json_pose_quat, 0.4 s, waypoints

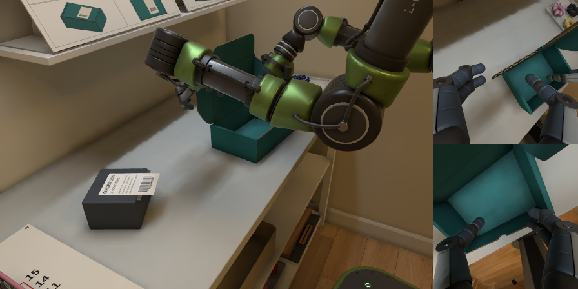R 491 -11 880, 11 1 -99, -35 -94 -5, 73, tips 0 -46 146, 12 45 146, -12 44 146. L 571 180 950, 46 -43 -78, -51 -84 17, 67, tips 0 42 142, 12 -42 143, -12 -42 143. Base. Camera -5 747 1289, 59 -62 -51, -74 -67 -4
{"right": {"position": [0.491, -0.011, 0.880], "rotation": [0.015, -0.983, 0.178, -0.052], "gripper": 0.073, "thumb": [0.000, -0.046, 0.146], "index": [0.012, 0.045, 0.146], "middle": [-0.012, 0.044, 0.146]}, "left": {"position": [0.571, 0.180, 0.950], "rotation": [0.163, 0.915, -0.227, 0.292], "gripper": 0.067, "thumb": [0.000, 0.042, 0.142], "index": [0.012, -0.042, 0.143], "middle": [-0.012, -0.042, 0.143]}, "base": [0.000, 0.000, 0.000]}

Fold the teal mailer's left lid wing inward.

{"right": {"position": [0.526, 0.022, 0.810], "rotation": [-0.031, -0.985, 0.129, -0.113]}, "left": {"position": [0.571, 0.180, 0.949], "rotation": [0.160, 0.917, -0.223, 0.290], "gripper": 0.066, "thumb": [0.000, 0.043, 0.142]}}
